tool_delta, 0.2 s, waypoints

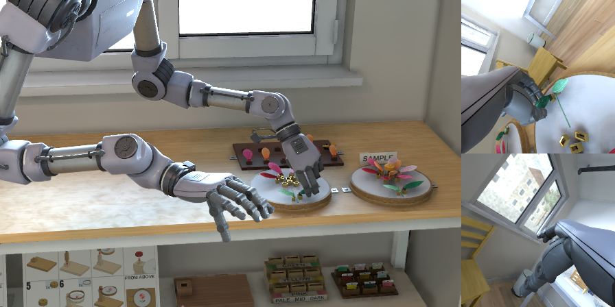R 38 678 1217, 60 71 -36, 59 -70 -40, 96, tips 15 -12 123, 26 105 124, 5 106 125, -16 106 122, -40 102 103. L 214 879 1767, 35 93 12, -29 -1 96, 20, tips 15 -29 124, 22 -64 125, 5 -63 126, -12 -43 55, -28 -40 51. Base. Camera 930, 1 41 91, 100 -2 0

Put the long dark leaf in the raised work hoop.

R500500500 L502500501500500500501t500500500i500499500m500499500r500500500l500500500 B500500500
